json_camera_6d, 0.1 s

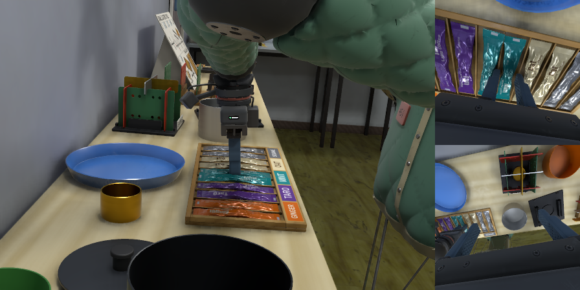R -87 -323 1161, -6 96 28, -4 -28 96, 110. L 33 39 961, 3 96 27, 4 -27 96, 29. Camera 328, 6 -96 -28
{"right": {"position": [-0.087, -0.323, 1.161], "rotation": [-0.997, -0.047, -0.057, -0.042, -0.280, 0.959], "gripper": 0.110}, "left": {"position": [0.033, 0.039, 0.961], "rotation": [-0.999, 0.016, 0.041, 0.035, -0.275, 0.961], "gripper": 0.029}}

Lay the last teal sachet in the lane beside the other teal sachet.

{"right": {"position": [-0.086, -0.323, 1.161], "rotation": [-0.997, -0.046, -0.057, -0.042, -0.279, 0.959], "gripper": 0.110}, "left": {"position": [0.033, 0.039, 0.961], "rotation": [-0.999, 0.015, 0.041, 0.035, -0.275, 0.961], "gripper": 0.029}}
